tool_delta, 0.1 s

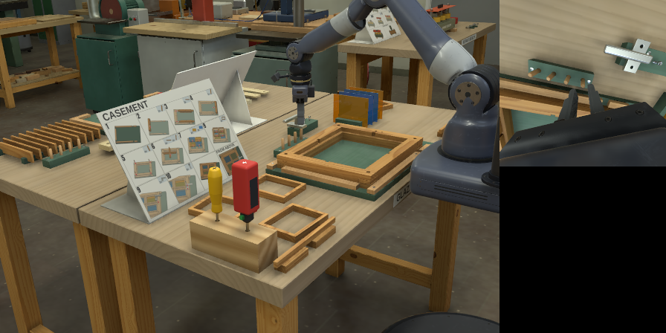R 145 549 1749, 1 100 0, 13 0 99, 22. Base. Camera 642, -2 38 93, 100 4 0

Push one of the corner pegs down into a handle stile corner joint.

R500500505 B500500500
